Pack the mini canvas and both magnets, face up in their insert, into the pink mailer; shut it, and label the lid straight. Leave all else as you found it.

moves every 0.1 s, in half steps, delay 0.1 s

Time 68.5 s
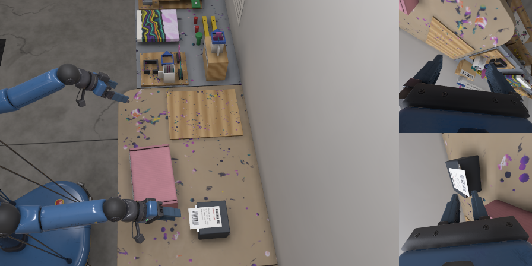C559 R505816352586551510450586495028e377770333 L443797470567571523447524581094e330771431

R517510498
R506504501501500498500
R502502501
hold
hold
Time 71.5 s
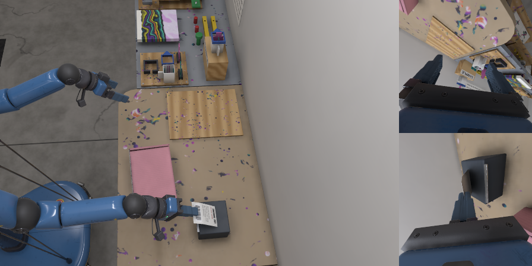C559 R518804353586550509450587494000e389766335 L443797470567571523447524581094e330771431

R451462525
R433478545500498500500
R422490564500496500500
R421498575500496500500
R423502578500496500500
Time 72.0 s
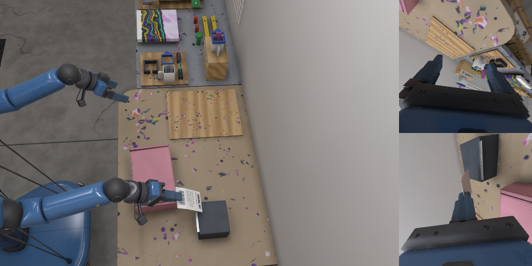C559 R500798367586550511450586493000e374770335 L443797470567571523447524581094e330771431

R422504580500496500500
R421504579500496500500
R423504576500494500500
R427506571
R445514556
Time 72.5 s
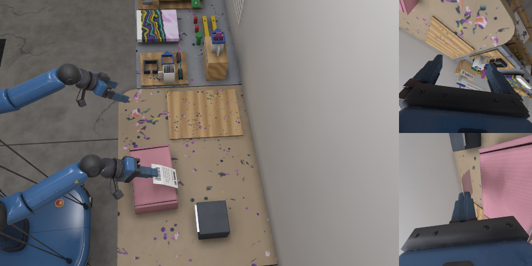C559 R478799389585550514450586491000e363772334 L443797470567571523447524581094e330771431

R465522538502498501500
R483520518
R494514506500498500500
R499508502
hold
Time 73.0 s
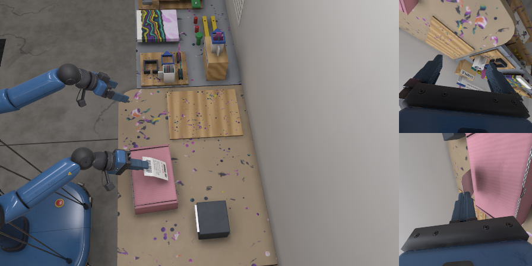C559 R473804394585550515450586491000e362772334 L443797470567571523447524581094e330771431

hold
hold
hold
R503504499
R503508499
R502512501503500499500
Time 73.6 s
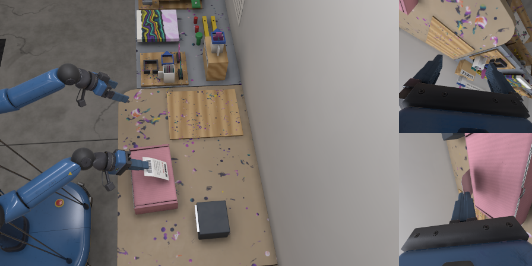C559 R474805394585550515451586491000e362772334 L443797470567571523447524581094e330771431

R499518502
R496522500
R491520500
R488522498
R488520498
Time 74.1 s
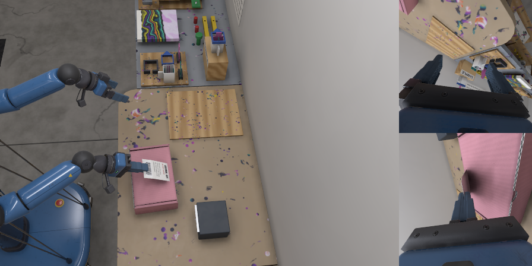C559 R472811394585550515451587492000e362772333 L443797470567571523447524581094e330771431

R488520498
R488524498
R489524499
R491522500
R492520498
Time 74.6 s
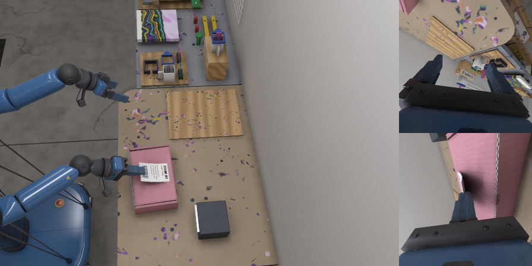C559 R469817394585550515451587492000e360772333 L443797470567571523447524581094e330771431

R494516499
R496512500
R498506499500500500510
R500502500500500500509
hold
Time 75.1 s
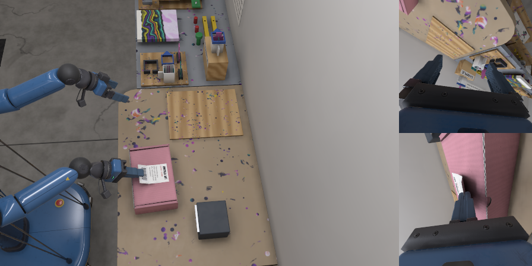C559 R468820393585550515451587492000e360772332 L443797470567571523447524581094e330771431

hold
hold
hold
hold
hold
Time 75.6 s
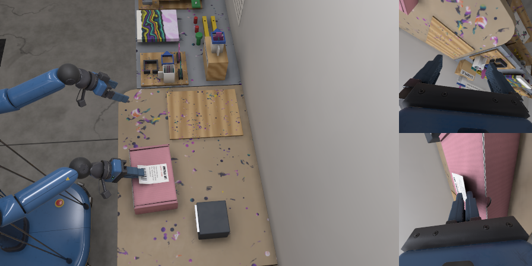C559 R468820394585550515451587492009e360772332 L443797470567571523447524581094e330771431

R496498500
R489496499
R481492496
R473488494
R469484494
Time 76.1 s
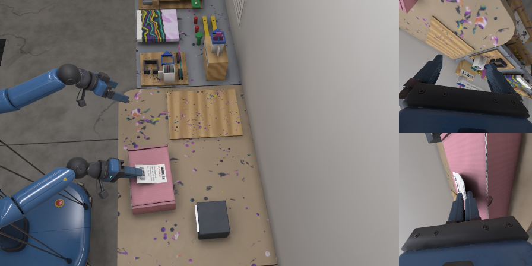C559 R464818393585550515451587492009e357772330 L443797470567571523447524581094e330771431

R472480493
R480484495
R489490499
hold
hold
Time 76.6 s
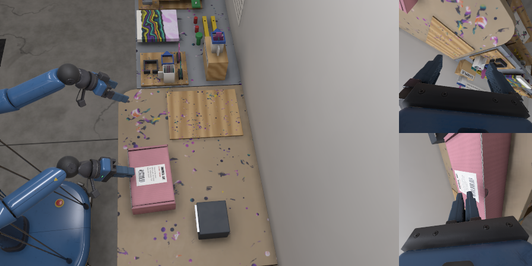C559 R460815392585550515451587492009e354772327 L443797470567571523447524581094e330771431

hold
R506502501498500503491
R512506502498500508500
R524512502497502517500
R534516505497502521500
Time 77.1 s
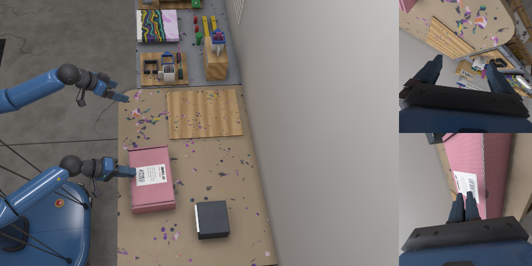C559 R463816392582556514445583491000e357772330 L443797470567571523447524581094e330771431

R531520506496502519500
R520526505498502512500
R509524500499500506500
R500522500
R498514499
